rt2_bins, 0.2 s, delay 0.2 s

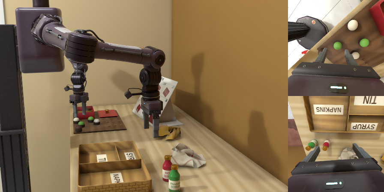R 430 -401 187, 0 0 -100, 0 100 0, 110. L 227 316 90, 0 0 -100, 76 65 0, 58. Base. Camera 58 -1581 573, 28 94 -20, 96 -28 -1

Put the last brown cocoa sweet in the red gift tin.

0 128 128 128 128 128 128 0 124 109 118 128 128 128 121 128 128 128
